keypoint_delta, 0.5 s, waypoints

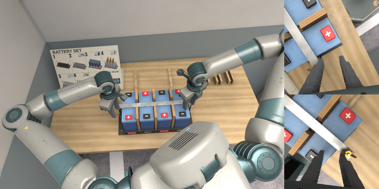R 190 875 500, 1 100 0, 82 -1 57, 40. L -190 876 473, 0 100 0, -32 0 -95, 40. Base. Camera 1072, -5 84 55, 100 6 0

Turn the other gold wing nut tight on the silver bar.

R497500540504500493495501505 L475501531507500500490500496 B500500501
